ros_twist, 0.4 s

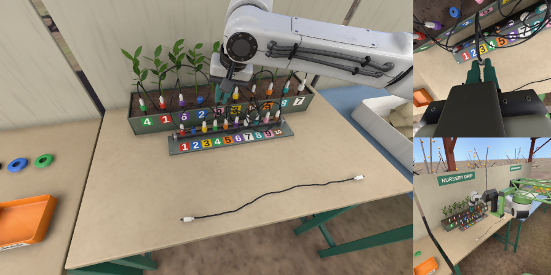R 911 53 226, 25 10 -96, -24 -96 -16, 11. Base. Head -12 50. Camera 518 179 534, 63 -13 -77, -21 -98 0

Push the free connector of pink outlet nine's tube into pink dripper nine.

twist: {linear: {x: 0.147, y: -0.061, z: -0.051}, angular: {x: -0.29, y: -0.52, z: 0.30}}
gripper: {position: 0.000}
cmd_vel: {linear: {x: 0.000, y: 0.000}, angular: {z: 0.000}}
head: {pan: 0.00, tilt: 0.00}
